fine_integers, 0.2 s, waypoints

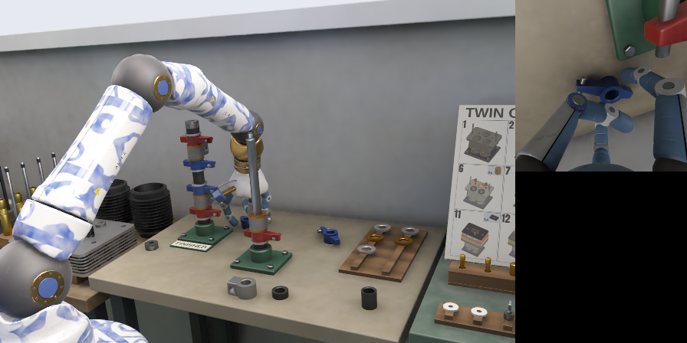R 618 145 798, 11 21 -97, 49 84 23, 51, tips 0 29 102, 31 18 146, -31 18 147. Base. Camera -173 -727 1268, 66 69 -28, 70 -71 -9
61769,14463,79754,7976,29592,3546,5074,0,2890,10242,3075,1762,14646,-3096,1792,14652,0,0,0

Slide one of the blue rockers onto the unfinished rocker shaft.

61779,14470,79526,7974,29585,3544,5073,0,2883,10244,3022,1757,14678,-3091,1797,14676,4,10,0
